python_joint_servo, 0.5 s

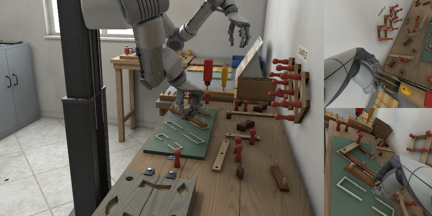R joints 48 69 -116 128 -25 -40 93, 362 -206 903, 0 0 -100, 75 66 0, 17, tips 15 30 135, 26 64 135, 7 64 135, -11 47 60. L joints 22 34 -7 126 55 -96 -2, 563 246 1108, 0 0 -100, -70 71 0, 45, tips 14 -20 134, 26 -82 135, 7 -81 136, -11 -44 71. Torso joints 895. Camera 413 -1218 1275, -14 94 -33, 99 14 0
right.servo_j([0.835, 1.211, -2.020, 2.235, -0.436, -0.696, 1.620])
right.gripper.move(0.017)
right.move_thumb(0.015, 0.030, 0.135)
right.move_index(0.026, 0.064, 0.135)
right.move_middle(0.007, 0.064, 0.135)
right.move_ring(-0.011, 0.047, 0.060)
left.servo_j([0.385, 0.598, -0.120, 2.205, 0.953, -1.675, -0.040])
left.gripper.move(0.045)
left.move_thumb(0.014, -0.020, 0.134)
left.move_index(0.026, -0.082, 0.135)
left.move_middle(0.007, -0.081, 0.136)
left.move_ring(-0.011, -0.044, 0.071)
torso.move(0.895)

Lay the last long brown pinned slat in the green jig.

right.servo_j([0.727, 1.246, -1.980, 2.141, -0.574, -0.632, 1.722])
right.gripper.move(0.002)
right.move_thumb(0.016, 0.046, 0.131)
right.move_index(0.025, 0.057, 0.133)
right.move_middle(0.006, 0.057, 0.132)
left.servo_j([0.386, 0.598, -0.121, 2.204, 0.952, -1.676, -0.040])
left.move_thumb(0.013, -0.020, 0.134)
left.move_index(0.025, -0.082, 0.135)
